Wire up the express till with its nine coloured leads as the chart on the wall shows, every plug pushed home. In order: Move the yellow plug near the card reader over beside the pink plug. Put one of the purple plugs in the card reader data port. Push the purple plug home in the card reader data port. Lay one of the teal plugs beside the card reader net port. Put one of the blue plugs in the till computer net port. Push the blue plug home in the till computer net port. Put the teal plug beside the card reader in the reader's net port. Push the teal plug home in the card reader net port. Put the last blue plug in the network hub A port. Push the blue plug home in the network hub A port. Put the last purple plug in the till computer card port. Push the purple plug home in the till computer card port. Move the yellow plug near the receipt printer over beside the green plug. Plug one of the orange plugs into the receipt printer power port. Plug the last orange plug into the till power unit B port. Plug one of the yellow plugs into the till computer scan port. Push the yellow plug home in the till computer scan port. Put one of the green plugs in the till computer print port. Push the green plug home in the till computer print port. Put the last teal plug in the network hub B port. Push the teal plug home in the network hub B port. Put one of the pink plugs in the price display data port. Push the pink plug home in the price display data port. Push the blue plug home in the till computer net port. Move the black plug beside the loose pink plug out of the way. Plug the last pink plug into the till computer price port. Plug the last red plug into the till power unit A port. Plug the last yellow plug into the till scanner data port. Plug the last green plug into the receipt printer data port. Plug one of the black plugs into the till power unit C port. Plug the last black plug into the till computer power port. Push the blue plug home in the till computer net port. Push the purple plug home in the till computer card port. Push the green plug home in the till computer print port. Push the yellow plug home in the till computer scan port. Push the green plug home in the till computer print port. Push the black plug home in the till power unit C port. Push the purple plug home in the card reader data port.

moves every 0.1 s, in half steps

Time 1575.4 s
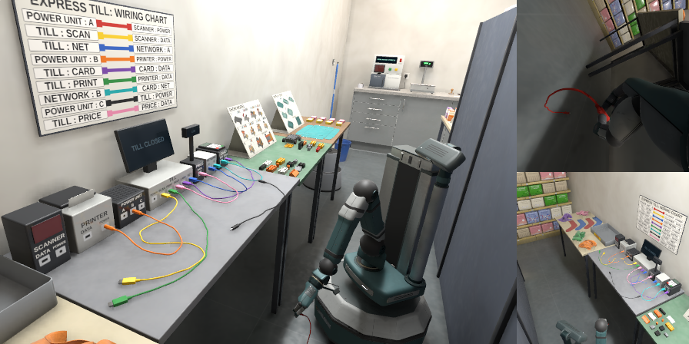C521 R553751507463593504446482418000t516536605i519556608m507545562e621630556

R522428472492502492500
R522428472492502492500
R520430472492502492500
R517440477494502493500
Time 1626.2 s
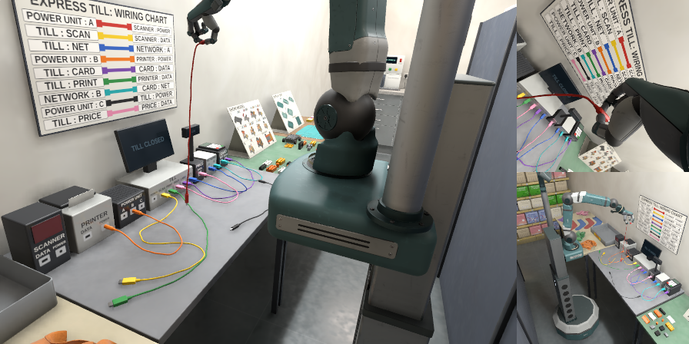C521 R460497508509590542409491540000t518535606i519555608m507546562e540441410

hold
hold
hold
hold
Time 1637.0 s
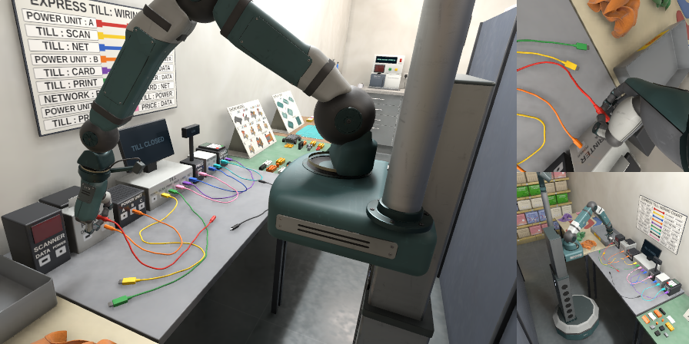C521 R408604425491579561469556423000t518535606i519555608m507546562e474477411

hold
hold
R500498500500500502500
hold
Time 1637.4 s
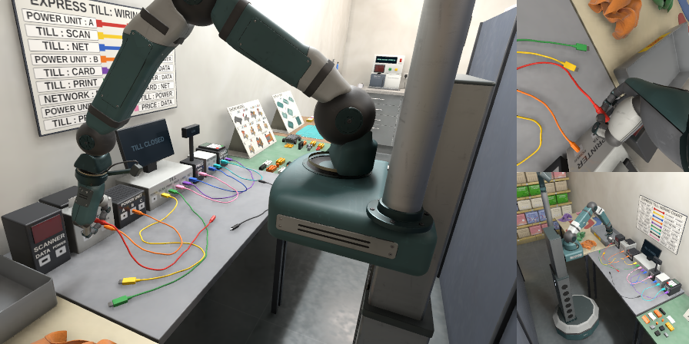C521 R407604424490579561470556423000t518535606i519555608m507546562e474478411

R500500500
hold
R498504499
R486516495500502498500
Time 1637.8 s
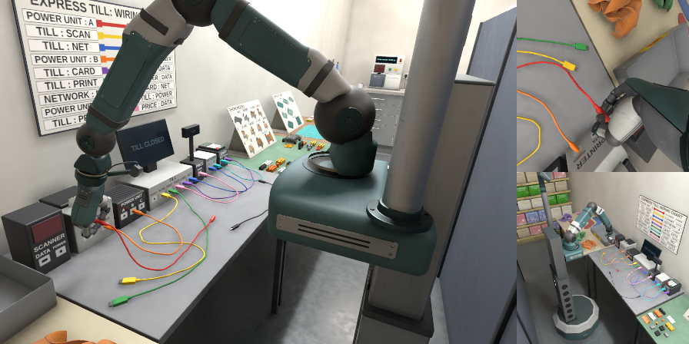C521 R407605424490579561470556423001t518535606i519555608m507546562e474478411

R475528490499504496500
R466536486497504497500
R463540484498504499500
R465540484498504499500t502514493
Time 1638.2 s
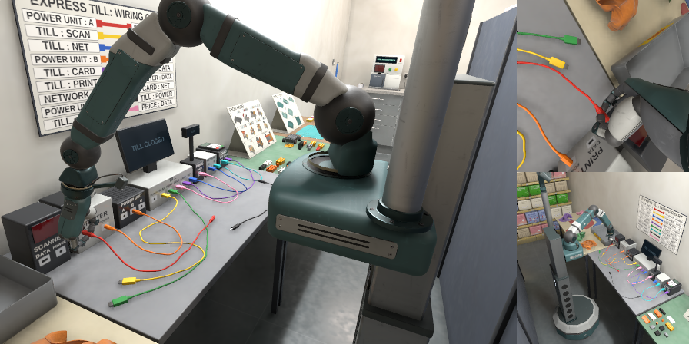C521 R401612421494580560469556423001t518535606i519555608m507546562e468487410

R466538486498504499500t502516491i503484488
R466538488498504499500t502514493i503486490
R467538492500504498500i503485489
R472536497i503486490
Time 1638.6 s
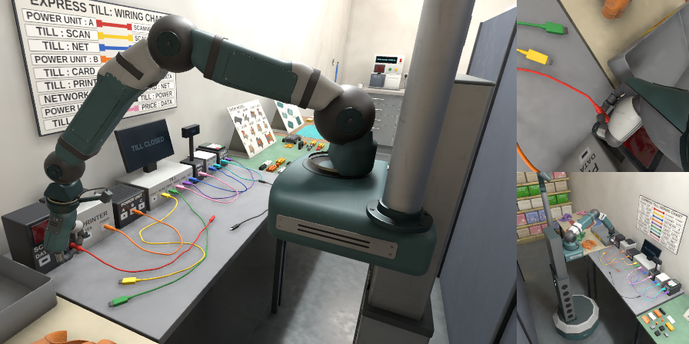C521 R393621419497581559468555423000t518535606i519555608m507546562e463499409

R478532501t502517491i504483487
R481528505t502516492i504484489
R485522506t502513493i503486490
R493512504
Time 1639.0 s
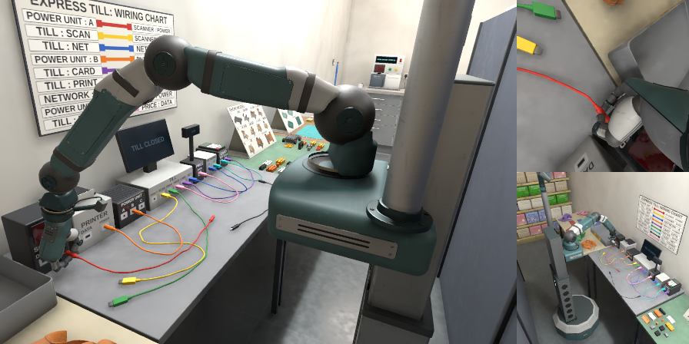C521 R389627420497581559468555423000t518535606i519555608m507546562e461507409

hold
hold
R500500500501498504500
R498502500502496508500
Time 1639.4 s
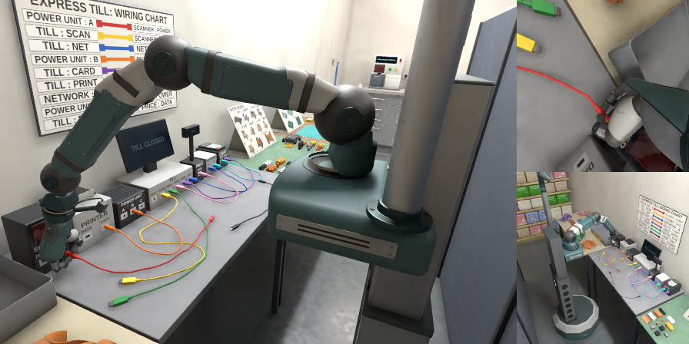C521 R389627420495580559468555423000t518535606i519555608m507546562e461507409

R499500502502494510500
R500500502502492510500
R500502502502492508500
R500502500501494506500
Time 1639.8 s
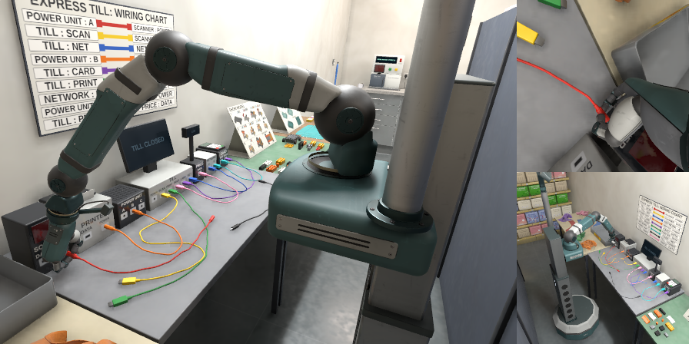C521 R389627420488579560468554422000t518535606i519555608m507546562e461505409

R498500500501496504500
hold
hold
hold
R497502503
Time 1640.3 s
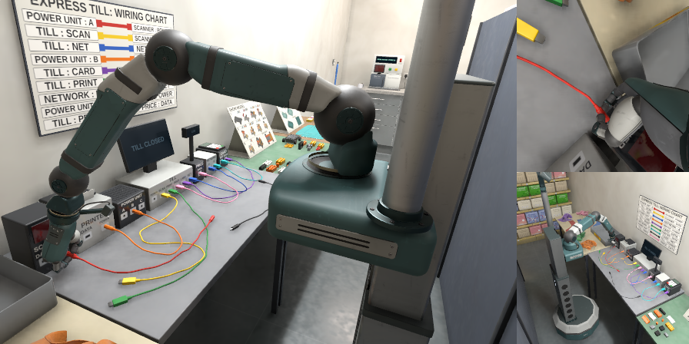C521 R388627420485578560469554422000t518535606i519555608m507546562e461505409

R491502504
R489502505
R493500504
R493500504
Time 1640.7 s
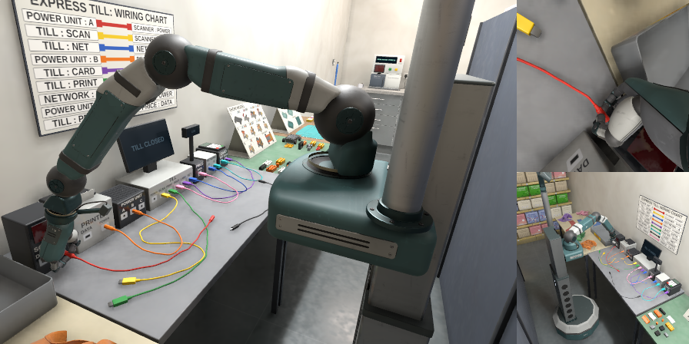C521 R386628421485578561469554422000t518535606i519555608m507546562e461506409

R495500503
R495498503
R496498501500500502500t501515493i503485489
Rt502518491i504482487
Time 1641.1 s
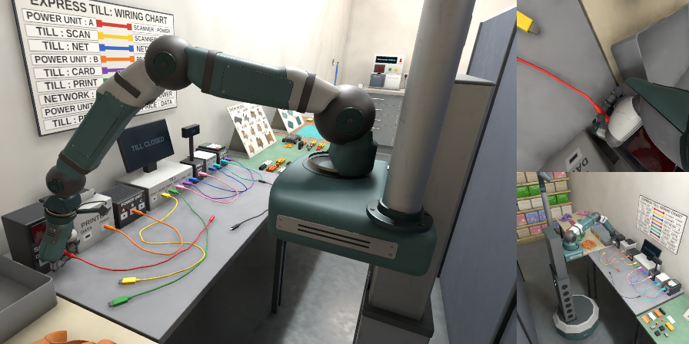C521 R386628421485578561468554422000t518535606i519555608m507546562e461507410

Rt502521488i504480484
R498498500t503524484i505477480
R498494499t504527482i507475477
R495490497t504527481i507474476
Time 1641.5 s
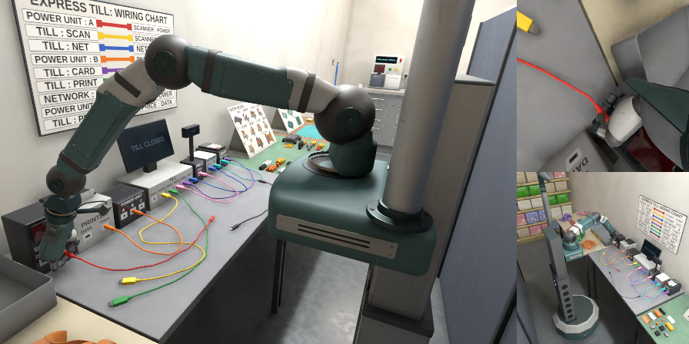C521 R386628421485578561468554422000t518536606i519555608m507546562e461507410

R493492498500500500500
R490492500i507474476
R488492503
R488490503
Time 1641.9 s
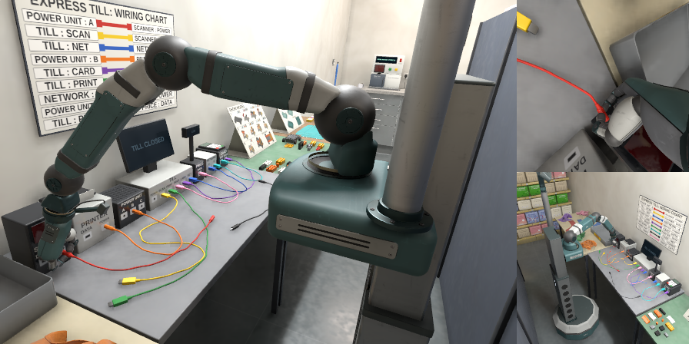C521 R385627421485578561469554422000t518536605i519555608m507546562e461507410

R489492505
R489492505
R486492503
R484494502
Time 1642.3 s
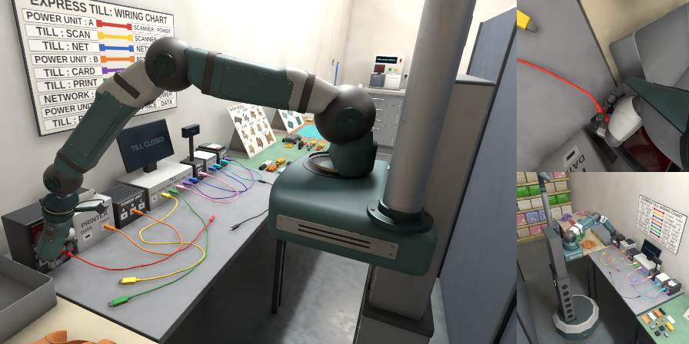C521 R384627422485578561469555422000t518536605i519556608m507546562e461508410

R486494503
R488492503
R486492503
hold
hold
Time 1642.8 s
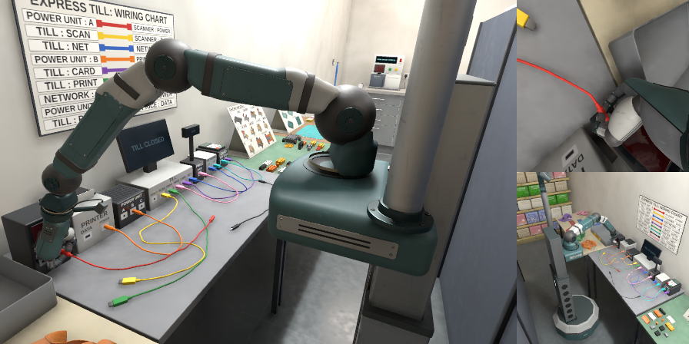C521 R384627422486578561469555422000t519536605i519556608m507546562e460508410

R494496501
R500500500
R502500500
hold
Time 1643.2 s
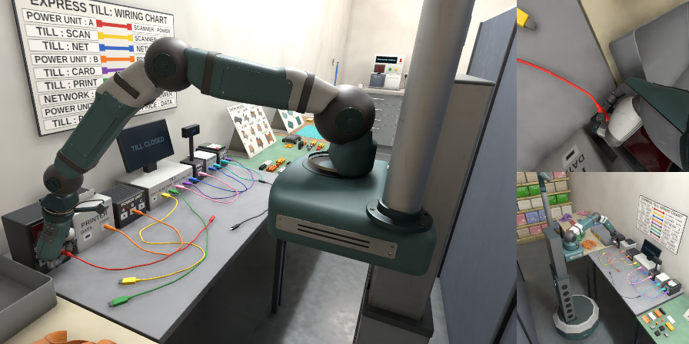C521 R384627422485578561468554422000t518536605i519556608m507546562e460508410

hold
Rt502521487i505478482
Rt501507496i502491495
Rt500499500i500501500
Rt500497500i499503500
Rt500495501i499505500
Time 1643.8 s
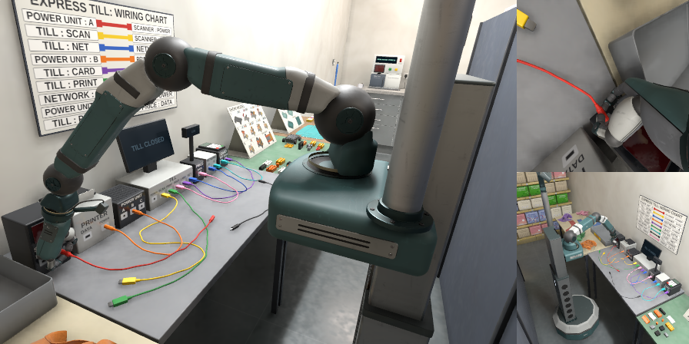C521 R384627422485578561468554422002t518534606i519558609m507546562e461507410

Rt499491501i498509499m500499505
Ri499509499m500499506
R500500500t499498500i499505500m500498508
Rt500502500i500501500m499499507
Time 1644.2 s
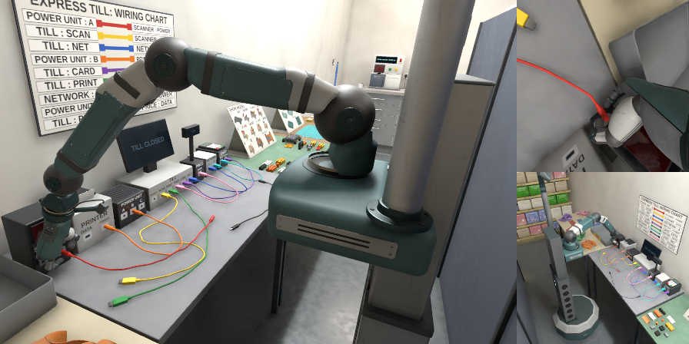C521 R384627422485578561468554422014t517526607i517567608m507544568e461508410

Ri500499500
Ri500499500m500500504
Ri500499500m500500502
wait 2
R501498498
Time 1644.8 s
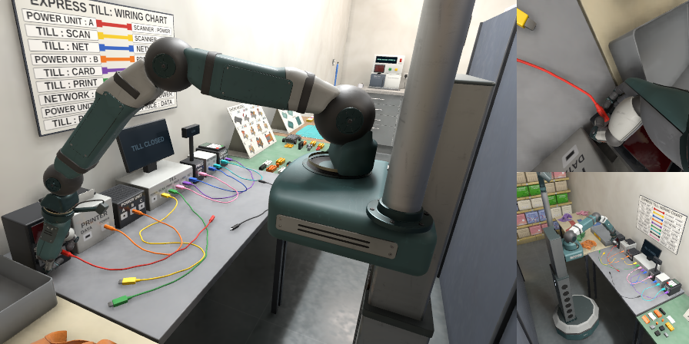C521 R384627422485578561468554422010t517529607i517565608m506543574e461508410

R506488490
R512474481
R522462474498500500500
R531456476
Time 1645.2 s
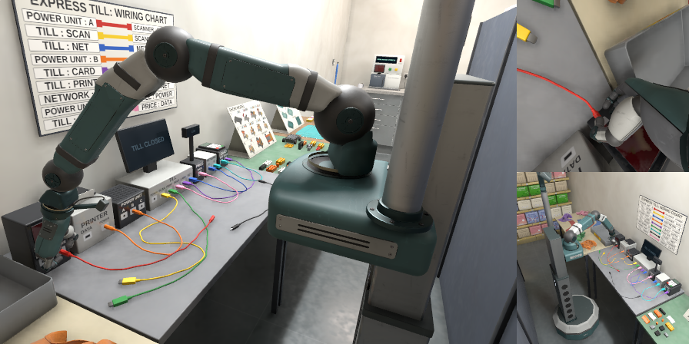C521 R386622418485578560468554422010t517529607i517565608m506543574e462502408

R536458481498502500500
R540466488498504500500
R545478499498508500500
R552486512497514503500
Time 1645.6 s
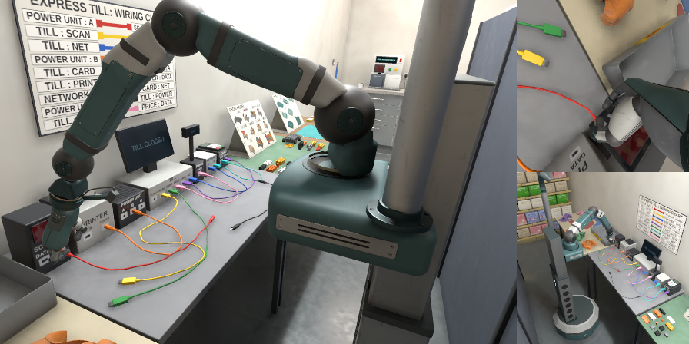C521 R395615415486579559465552422010t517529607i517565608m506543574e466490407

R566490527495520505500
R576490541494526508500
R576494557492534510500
R571498571493538512500
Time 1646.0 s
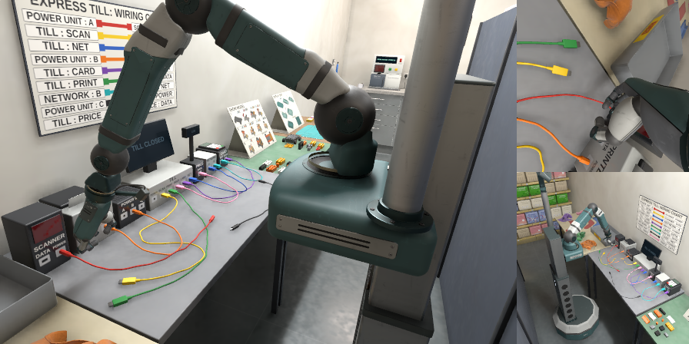C521 R411613423492581558448546428010t517529607i517565608m506543574e472481411

R570500581493540514500
R569498588493542514500
R570498590493544514500
R570500590494544516500
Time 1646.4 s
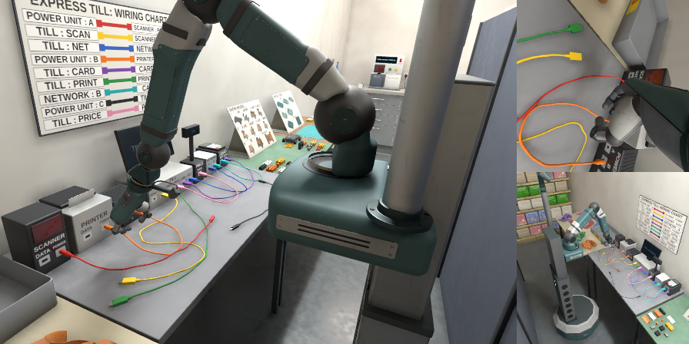C521 R424613438499583555426537443010t517529607i517565608m506543574e477476422

R570500592496542516500
R571500594496542516500
R573500593498542517500
R572500591498542517500
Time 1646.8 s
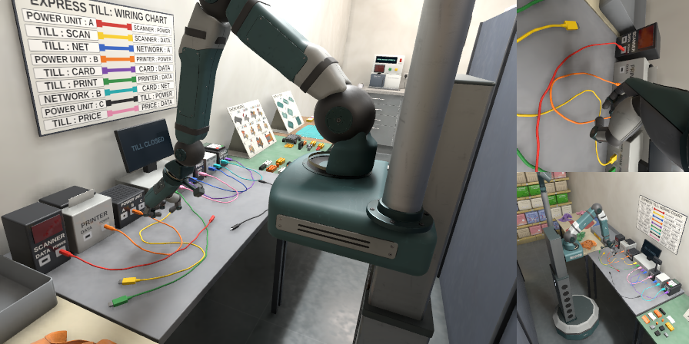C521 R441613459507586550407523473010t517529607i517565608m506543574e483474434

R572500591498542517500
R572502591500542516500
R571512587501538514500
R567522580501536514500
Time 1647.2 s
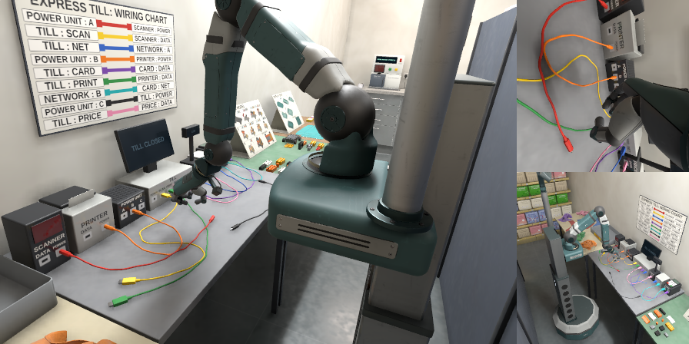C521 R456614476511588547401511502010t517529607i517565608m506543574e489476447

R563534571501534514500
R556540560503528512500
R545538547502522508500
R533528533501516506500
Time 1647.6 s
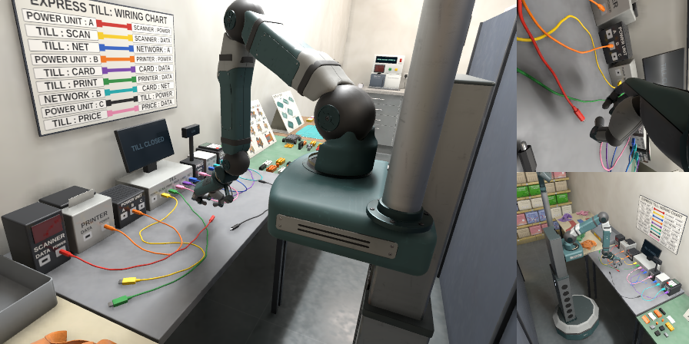C521 R468622489513588545403502524010t517529607i517565608m506543574e492485459

R519514518
hold
hold
R500500502
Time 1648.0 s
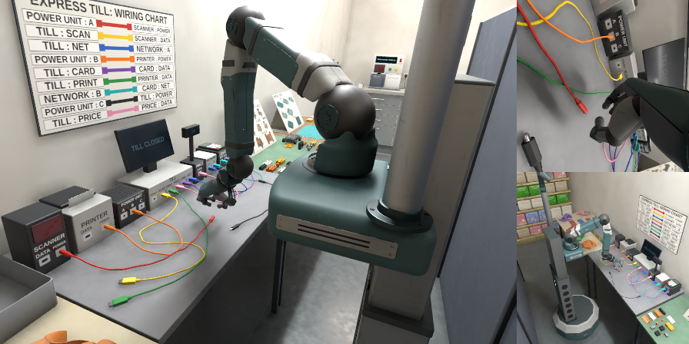C521 R470624491514588545404501527010t517529607i517565608m506543574e493487462

R500504500
R495520489506492499500
R491536480510486500500
R489542480510488500500
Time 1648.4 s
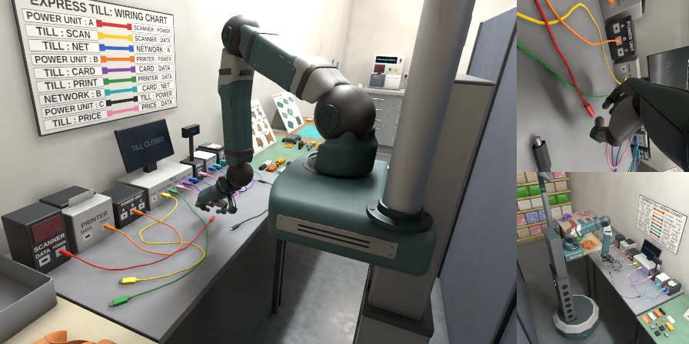C521 R469629489511586550402500521010t517529607i517565608m506543574e490492462

R493540487506492500500
R496532493
R499524496
R498512499
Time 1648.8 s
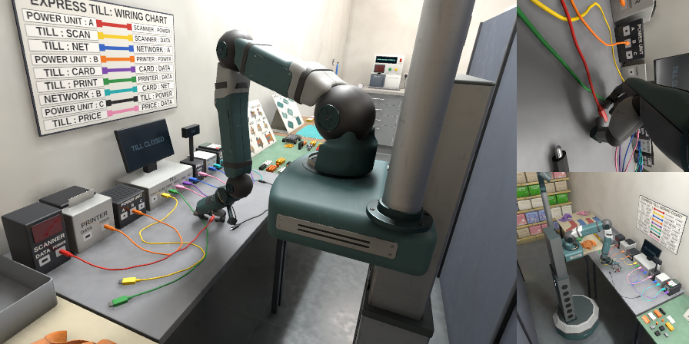C521 R468635488510585552402500519010t517529607i517565608m506543574e487500463

hold
R500504500
hold
hold
Rt501500500
R502502500
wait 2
Rt501505500i501496500
hold
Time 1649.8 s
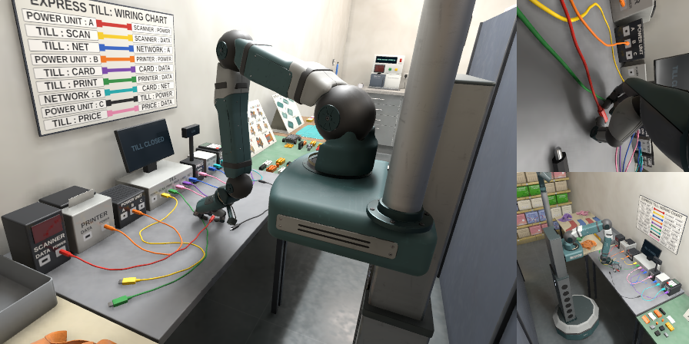C521 R468635487509585552402499519009t517530606i518565607m506543574e487500463

Rt500504500i500495500
Rt500502500i500496500
Ri500496500
Rt500497501i500496501
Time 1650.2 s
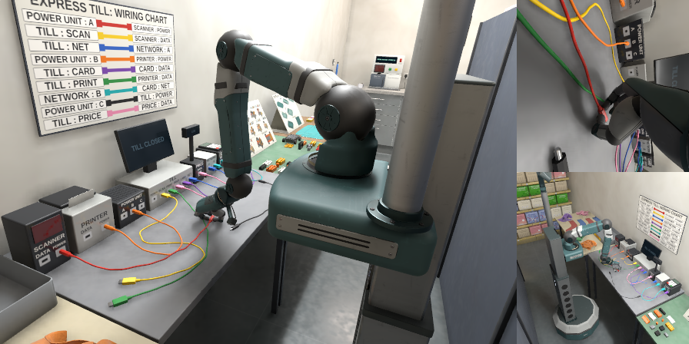C521 R468635487509585552402499519003t517534606i518560607m506543574e487500463

Rt500496500i500496500
Ri500495500
hold
Ri500495500
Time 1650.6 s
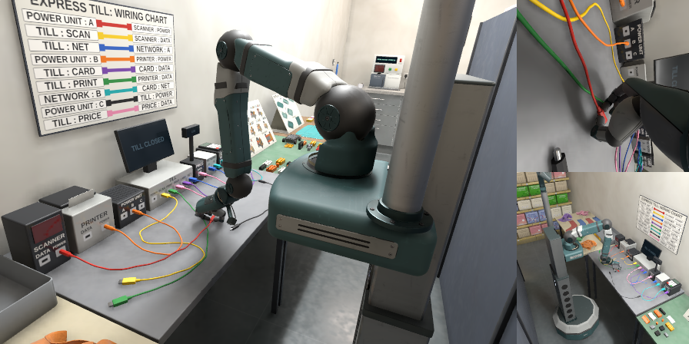C521 R468635488509585552402499519005t517530606i519556607m506543574e487500463

hold
Ri500496500
Rt500501500i500499500
Rt500504499i500498499m500500499
Rt501506498i501496497m500500497
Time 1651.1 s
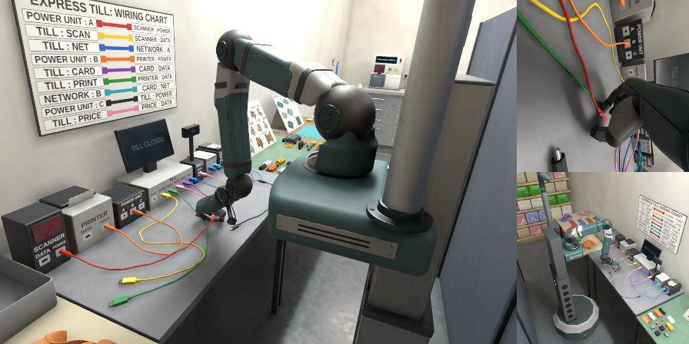C521 R468635488509585552402499519003t517531606i519554608m506543574e487500463

Rt501506498i501495498
Ri501494497m500500497
Rt500505497i501493497m500500497
Rm500500497
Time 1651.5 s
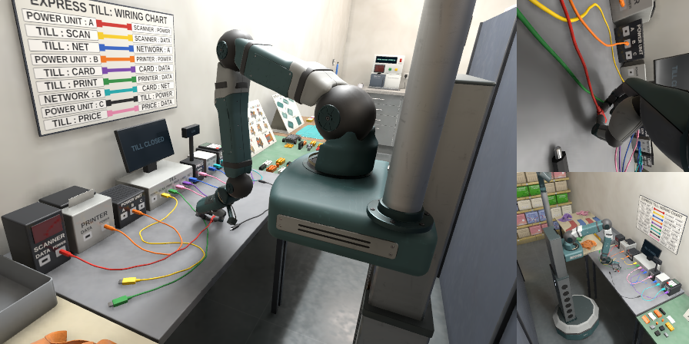C521 R468635487509585552402499519002t518533607i519556608m506543571e487500463

Rm500500497
hold
Rt501505497m500500497
hold
hold
Rm500501498
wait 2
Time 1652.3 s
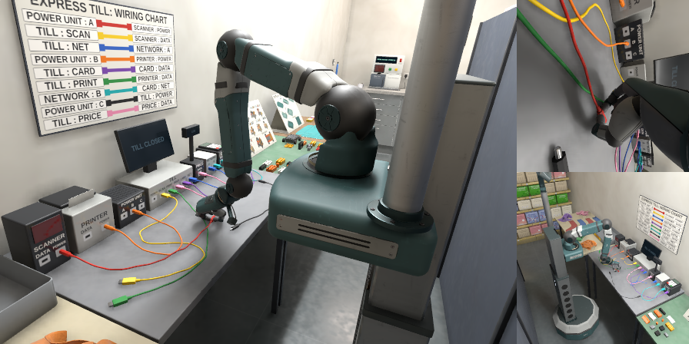C521 R468635487509585552402499519002t518533607i519556608m506544564e487500463

R500500500m500501498
hold
R500500502
Rt500504498i501493497
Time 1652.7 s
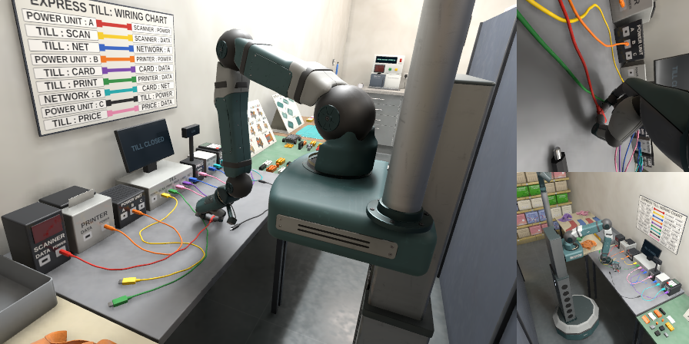C521 R468635487510585552402500519002t518533607i519556608m506545562e487500463

Rt500503498i501494498
Rt500502498i501495498m500499502
Rt500506497i501492496m500499503
Rt501511494i503488493
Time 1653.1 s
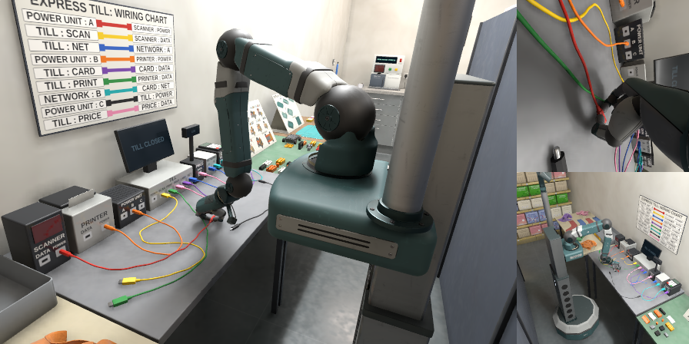C521 R468635487510585552402500519002t518533607i518555609m506544564e487500463

R500494500t501514492i503484490m500500501
R502484500m500501499
R500478500t501515491
R500476500i503484489m500501498
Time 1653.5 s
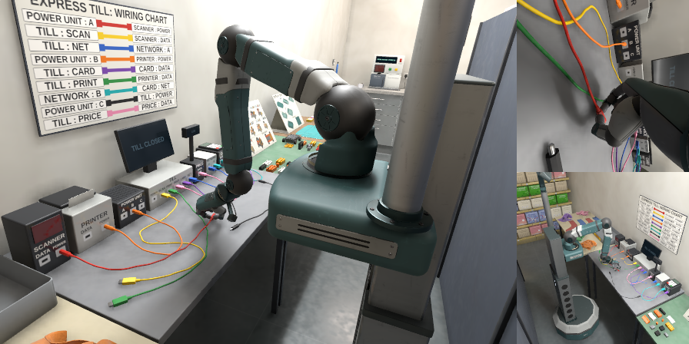C521 R468632487510585552402500519002t518533607i519555609m506545564e488497463

R500482500
R500490500
hold
hold
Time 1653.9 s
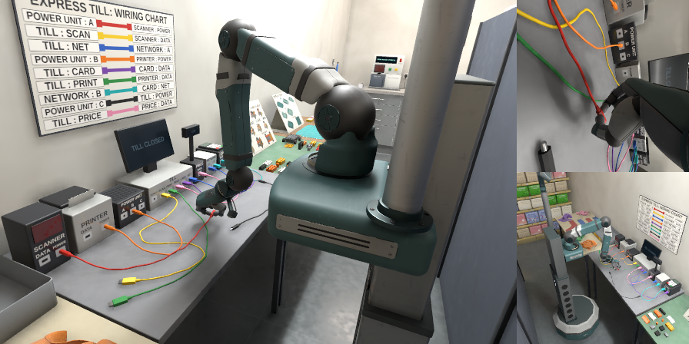C521 R468629487510585552402500519002t518533607i519555609m506545563e488494462

R486484495502490493500
R472464488505482488500
R458448482506472482500
R447444476507464478500
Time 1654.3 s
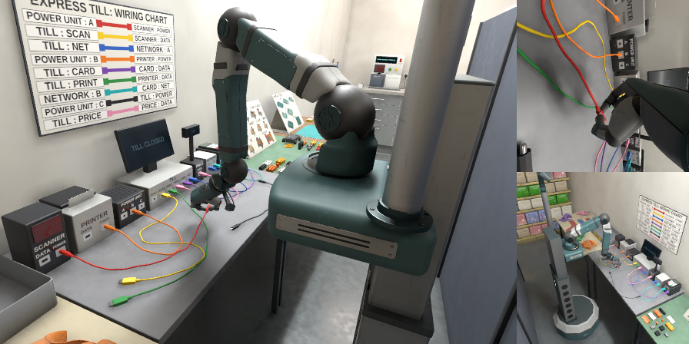C521 R463623485510583555400507506002t518533607i519555609m506545563e488487456

R439456472510458473500t502517490i504483488
R437472470511452470500t502515491i503484489
R435488471513450470500t502517490i504483488
R433498471513448470500t502520487i505480485
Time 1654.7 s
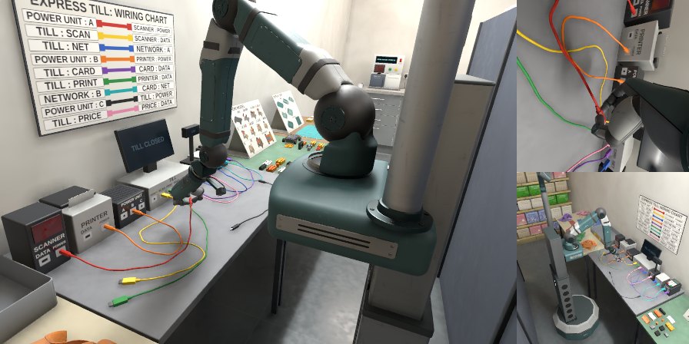C521 R450616480506576565408529474002t518533607i519555609m506545563e486479446

R435502469513446470500t502523485i505478483
R435502469515444469500t503525482i506476480
R436502468514442472500t503528479i507474477
R436502468514444474500t504530476i507472474
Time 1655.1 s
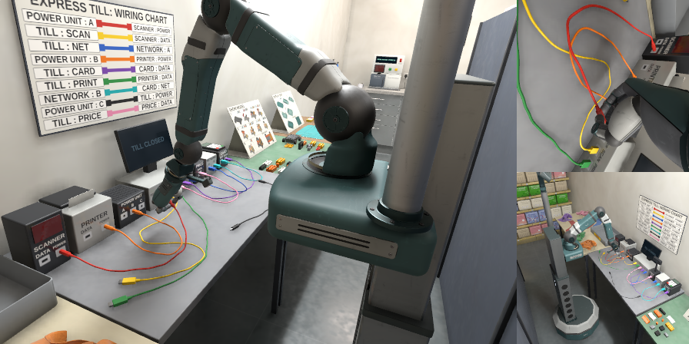C521 R437616475495569572430549448002t519533608i519555609m506545563e481480440

R428504467511448477500
R423508466510454481500
R428512468505466486500
R440516474502478491500
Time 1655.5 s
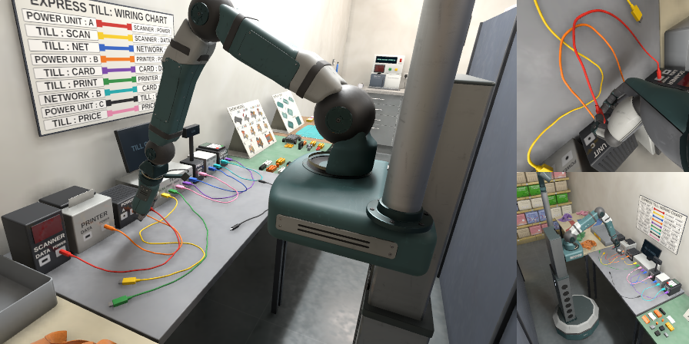C521 R420618468479566572464563432002t520534608i519555609m506545563e475485435

R453524485501486496500
R463534493501492498500
R471536499500496500500
R480534503t502528477i507473476
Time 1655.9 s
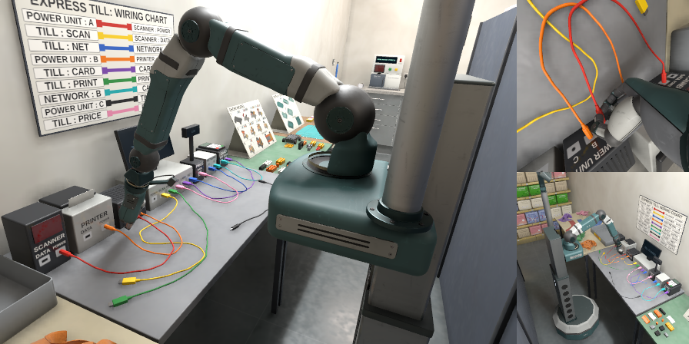C521 R411624467475566571471565430002t520534608i519555609m506545563e470493434

R490520502t501526479i506475478
Rt500523483i505478482m500500498
Rt500519487i505481486m500501498
Rt499515489i503484489
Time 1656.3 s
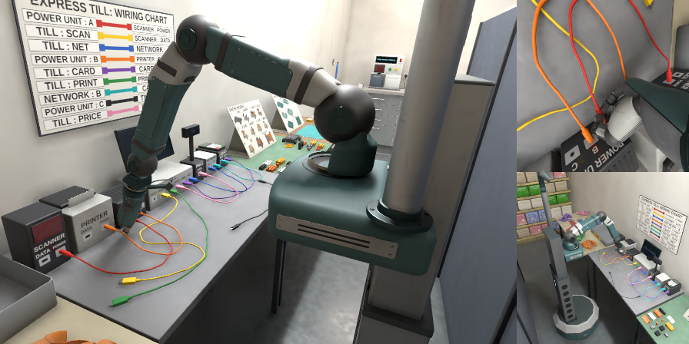C521 R410627467475566571471565430002t520534608i519555609m506546561e469496434

R500500500
Rm500499501
R500500500500498498500
R498500500500494492500
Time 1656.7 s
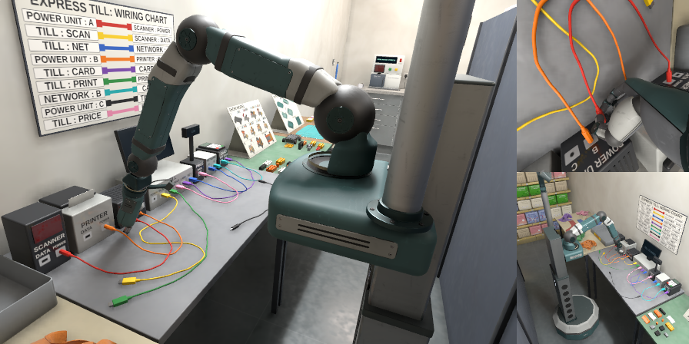C521 R410627467475566571471565430002t518534607i519555610m506545562e469496434

R496498501499492486500
R496498501498490484500
R498498500499492488500
hold
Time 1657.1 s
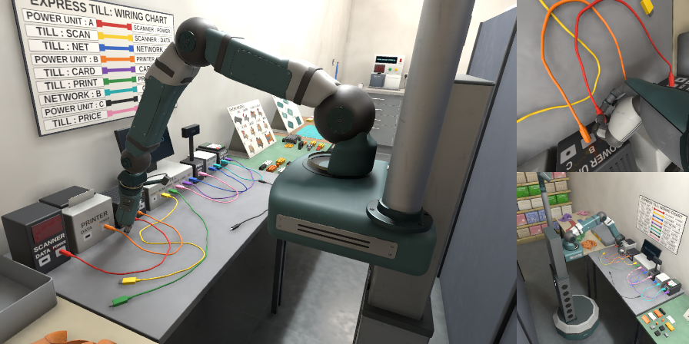C521 R409626467477569569482566427002t518534607i519555610m506545562e469497434

hold
R495498505
R492494510
R492496508
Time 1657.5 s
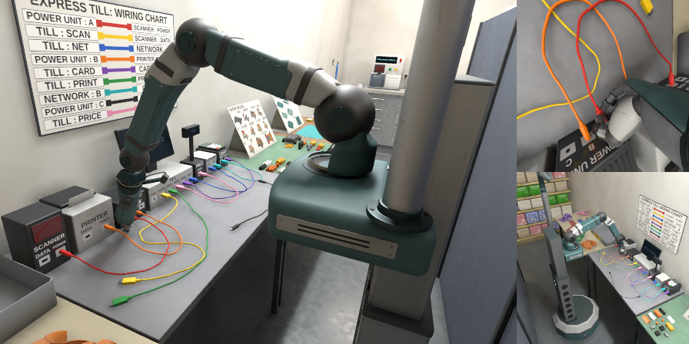C521 R408626468477569569483567427002t518534607i519555610m506545562e469497435

R491498506500502500500
R491500504
R491500504t502515491i503483488m500500501
Rt502518489i503481485
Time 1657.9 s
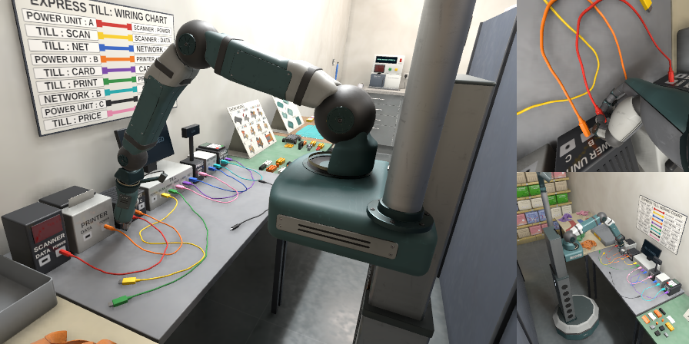C521 R407626469478569569482566427002t518534607i519555610m506545562e469498435

Rt502521487i504478483
Rt502523484i505476480
Rt503526482i506474477
Rt504528479i507472474
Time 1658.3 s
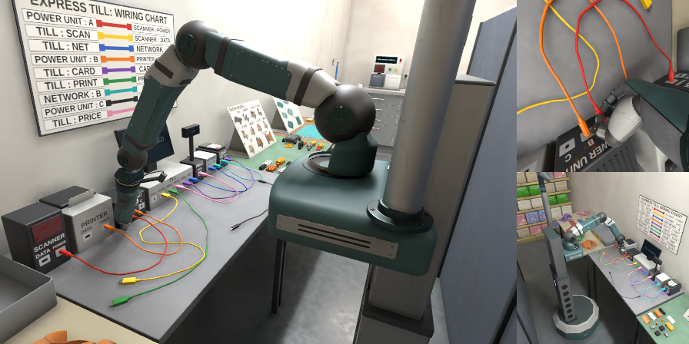C521 R407626469478569569482566427002t518534607i519555610m506545563e469498435

Rt504529477i507472472
hold
R497498503500500500500
R496498501
